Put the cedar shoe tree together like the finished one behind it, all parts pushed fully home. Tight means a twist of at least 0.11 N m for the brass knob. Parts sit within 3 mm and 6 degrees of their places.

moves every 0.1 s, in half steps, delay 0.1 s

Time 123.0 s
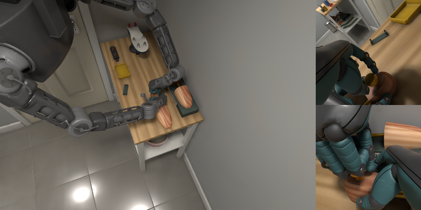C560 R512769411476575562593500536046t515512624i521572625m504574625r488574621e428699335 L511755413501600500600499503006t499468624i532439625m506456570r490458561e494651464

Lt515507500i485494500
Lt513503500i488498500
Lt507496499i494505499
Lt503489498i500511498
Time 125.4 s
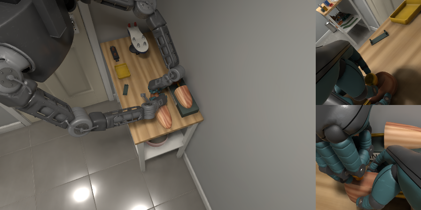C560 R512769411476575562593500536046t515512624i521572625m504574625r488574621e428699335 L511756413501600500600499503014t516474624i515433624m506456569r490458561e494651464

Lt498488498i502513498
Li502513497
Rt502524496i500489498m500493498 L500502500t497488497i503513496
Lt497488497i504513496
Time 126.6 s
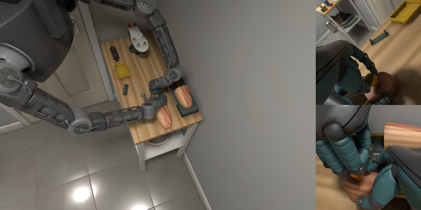C560 R512769411476575562593500536046t516512624i521572625m504574625r488574621e428699335 L511755413501600500600499503002t502466624i530441626m506456570r490458561e494651464

Lt499504500i501497499
Lt505507500i494493500
Lt512509500i488492500
Lt515507500i485494500
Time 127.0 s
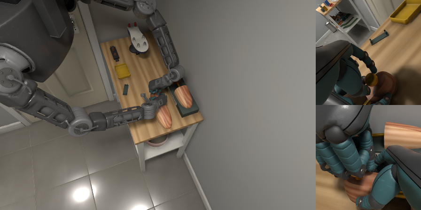C560 R512769411476575562593500536046t516512624i521572625m504574625r488574621e428699335 L511756413501600500600499503010t503471624i528436625m506456570r490458561e494651464

Lt512502500i490499500
Lt506495499i495506499
Rt500524496 Lt502488498i500512498
Lt501486497i502514497
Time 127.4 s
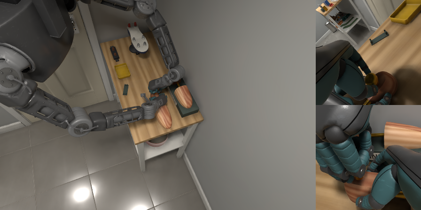C560 R512769411476575562593500536046t516512624i521572625m504574625r488574621e428699335 L511756413501600500600499503013t516473624i515435625m506456569r490458561e494651464

Lt498488497
Lt497488497
Lt496487497i503512496
Lt496487497i504513496
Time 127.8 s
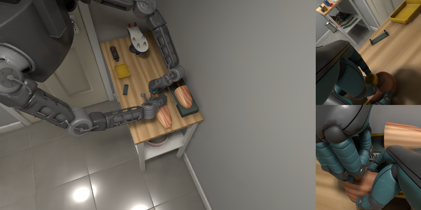C560 R512769411476575562593500536046t516512624i521572625m504574625r488574621e428699335 L511756413501600500600499503011t514472624i516436625m506456569r490458561e494651464

Lt497486497i505514496
Lt497485497i504514496
Lt499484498i503515496
Lt500484498i501515496
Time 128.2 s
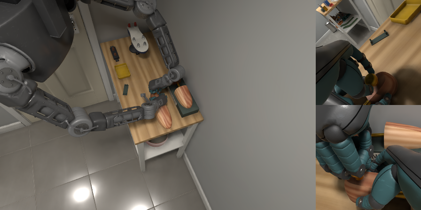C560 R512769411476575562593500536046t516512624i521572625m504574625r488574621e428699335 L511756413501600500600499503007t507469624i524438625m506456570r490458561e494651464

hold
Lt496499500i502502500
Lt496503500i504499500
Lt497504500i502498499
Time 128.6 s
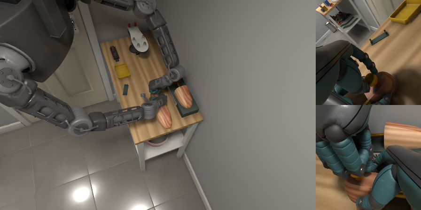C560 R512769411476575562593500536046t516512624i521572625m504574625r488574621e428699335 L511756413501600500600499503002t501465624i530441625m506456570r490458561e494651464

L500502500t502506500i497495499
Lt510508500i491492500
Lt515508500i486493500
Lt514504500i487497500
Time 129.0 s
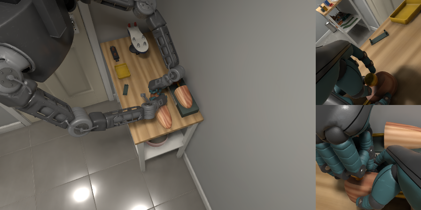C560 R512769411476575562593500536046t516512624i521572625m504574625r488574621e428699335 L511756413501600500600499503012t506473624i525434625m506456570r490458561e494651463

Lt508498499i493503499
Lt503491498i498510498
Lt501486498i501514498
Lt498488498i502513498
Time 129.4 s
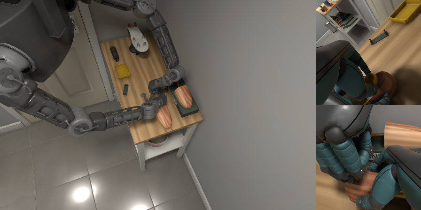C560 R512769411476575562593500536046t516512624i521572625m504574625r488574621e428699335 L511756413501600500600499503012t516472623i515435624m506456569r490458561e494651463

Li503513497
Lt497488497
Rt499524496r500496499 Lt497487497i504513496
Lt496486497i504514496
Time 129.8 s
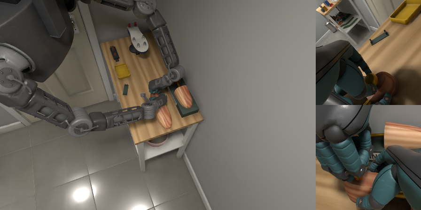C560 R512769411476575562593500536046t516512624i521572625m504574625r488574621e428699335 L511756413501600500600499503011t514472624i517436625m506456569r490458561e494651464

Lt497485497i505514496
Lt498485498i503515496
Lt499485498i501515496
Lt501485498i499515496
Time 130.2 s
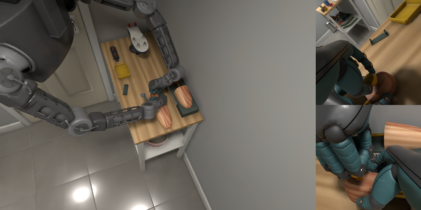C560 R512769411476575562593500536046t515512624i521572625m504574625r487574621e428699335 L511756413501600500600499503005t506468624i526439626m506456570r490458561e494651464

Lt497498500i503504499
Lt496501500i504500499
Lt496503500i503499499
Lt500505500i500496500
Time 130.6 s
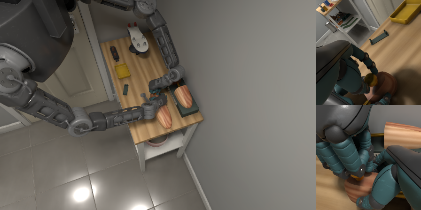C560 R512769411476575562593500536046t515512624i521572625m504574625r487574621e428699335 L511756413501600500600499503003t500466624i531441625m506456570r490458561e494651464

Lt507508500i494493500
Lt514508500i487492500
Lt515506500i485495500
Lt510501500i490500500
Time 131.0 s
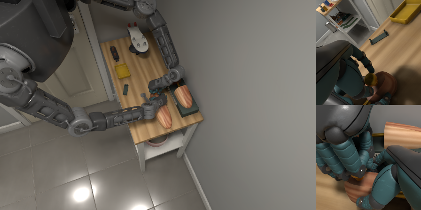C560 R512769411476575562593500536046t515512624i521572625m504574625r487574621e428699335 L511756413501600500600499503015t510474624i522433625m506456570r490458561e494651463

Lt505493499i497507499
Lt502487497i501513497
Lt501487497i502514497
Lt498488497
Rt501524496 Lt497488497i503513497
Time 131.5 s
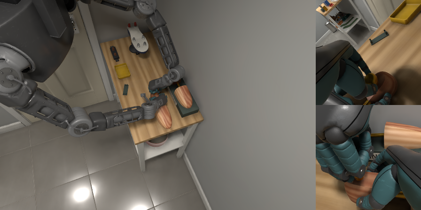C560 R512769411476575562593500536046t515512624i521572625m504574625r487574621e428699335 L511756413501600500600499503011t517472624i516436625m506456569r490458561e494651463

Lt496488497
Lt496487497i504513496
Lt496486497i504514496
Lt497485498i504515496
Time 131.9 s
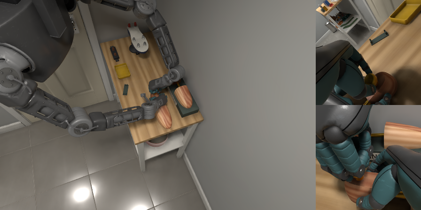C560 R512769411476575562593500536046t515512624i521572625m504574625r487574621e428699335 L511756413501600500600499503010t512471624i519436625m506456569r490458561e494651464

Lt499484498i503515496
Lt500484498i500515496
Li498514496
Lt496500500i503501500
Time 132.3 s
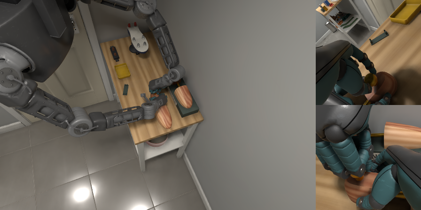C560 R512769411476575562593500536046t515512624i521572625m504574625r487574621e428699335 L511756413501600500600499503003t504466624i528440626m506456570r490458561e494651464

Lt495503500i504499499
Lt497504500i502497499
L500502500t504507500i497494500
L500502500t511508500i489492500
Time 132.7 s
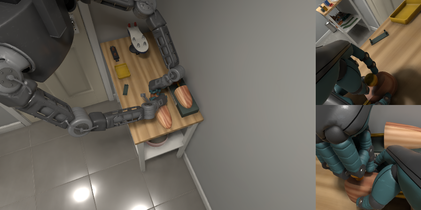C560 R512769411476574562593500536046t515512624i521572625m504574625r487574621e428699335 L511756413501600500600499503005t499468624i532440625m506456570r490458561e494651464

Lt516507500i485493500
Lt513503500i488498500
Lt507496499i494505499
Lt503489498i500511498
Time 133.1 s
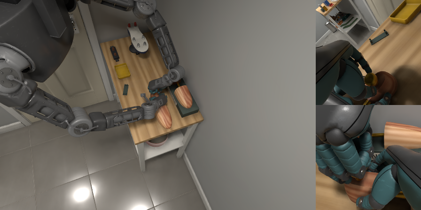C560 R512769411476575562593500536046t516512624i521572625m504574625r487574621e428699335 L511756413501600500600499503017t515475624i517432625m506456570r490458561e494651463

Lt501486497i502514497
Lt498488497i502513497
hold
hold
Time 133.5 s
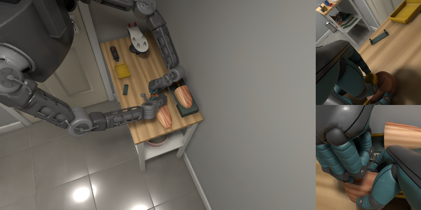C560 R512769411476575562593500536046t516512624i521572625m504574625r487574621e428699335 L511756413501600500600499503011t516472624i516436625m506456569r490458561e494651463

Lt498488497i503513496
hold
Lt497487497i503513496
Li503513496
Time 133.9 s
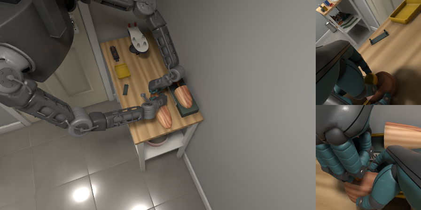C560 R512769411476575562593500536046t516512624i521572625m504574625r487574621e428699335 L511756413501600500600499503011t514472624i517436625m506456569r490458561e494651463

hold
Lt500487497
Lt499500500i501500500
Lt499504500i502497500
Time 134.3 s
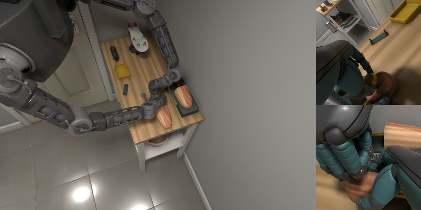C560 R512769411476575562593500536046t516512624i521572625m504574625r487574621e428699335 L511756413501600500600499503009t510471624i521437625m506456570r490458561e494651463

Lt499504500i501497500
Lt501503500i499497500
Lt504502500i496498500
Lt507502500i494499500
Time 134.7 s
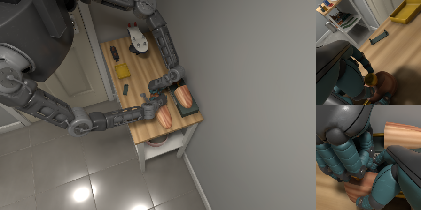C560 R512769411476575562593500536046t516512624i521572625m504574625r487574621e428699335 L511756413501600500600499503015t509475624i522433625m506456570r490458561e494651463

Lt507501500i494499500
Lt504497499i496503499
Lt502491498i500509498
Lt501486498i502514497
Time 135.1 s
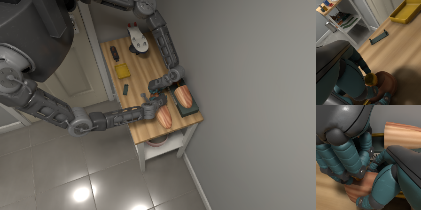C560 R512769411476575562593500536046t516512624i521572625m504574625r487574621e428699335 L511756413501600500600499503016t517475624i515432625m506456569r490458561e494651463

Lt498488498i502514497
hold
Lt498489497
hold
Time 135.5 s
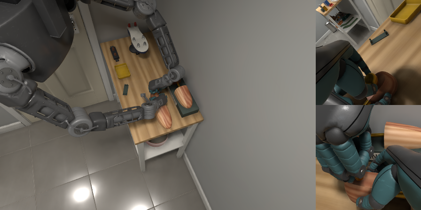C560 R512769411476575562593500536046t516512624i521572625m504574625r487574621e428699335 L511756413501600500600499503011t516472624i515436625m506456569r490458561e494651463

Lt498489497
hold
hold
Li503513496
